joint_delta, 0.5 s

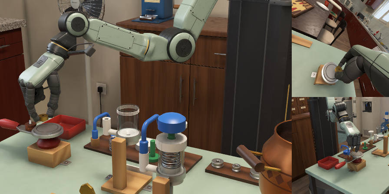R joints 17 25 87 9 -76 -13, 718 -143 135, 1 0 -100, 100 -5 1, 10, tips 20 36 149, 21 77 150, 8 54 75, -14 52 67. Torso joints 650. Camera 1268 853 563, -65 -69 -33, -73 69 0

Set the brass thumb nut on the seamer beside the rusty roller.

R491487490504518496490t501512497i502487497m500500501r500500500
